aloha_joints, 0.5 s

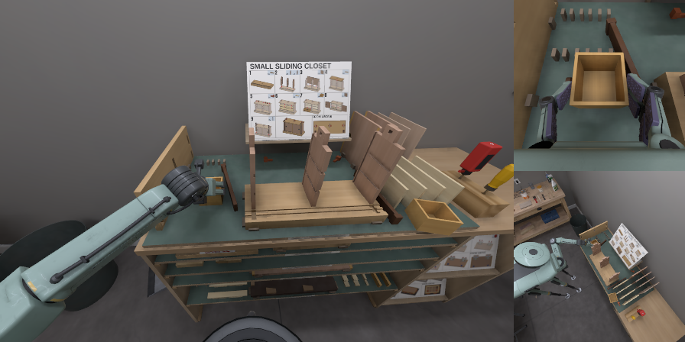R joints -91 90 78 134 -66 -66 132, 711 143 78, 71 1 -71, 1 -100 0, 85. Torso joints 616. Base. Camera 243 -5 510, 80 -4 -60, -6 -100 0
[-1.586, 1.576, 1.361, 2.332, -1.157, -1.158, 2.298, 0.71, 0.616, 0.000, 0.000, 0.000]

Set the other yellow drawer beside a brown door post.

[-1.588, 1.576, 1.361, 2.330, -1.158, -1.157, 2.302, 0.91, 0.616, 0.000, 0.000, 0.000]
